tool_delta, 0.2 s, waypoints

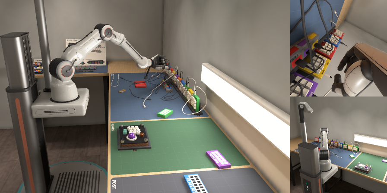R 206 510 2057, 97 21 14, -14 1 99, 2, tips 24 49 155, 25 85 157, 9 61 104, -14 56 92, -30 55 84. Base. Camera 659, 0 35 94, 100 -1 0

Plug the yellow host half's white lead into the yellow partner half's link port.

R499500500500500500501t500499500i500501500m500501502r500501502l501500500
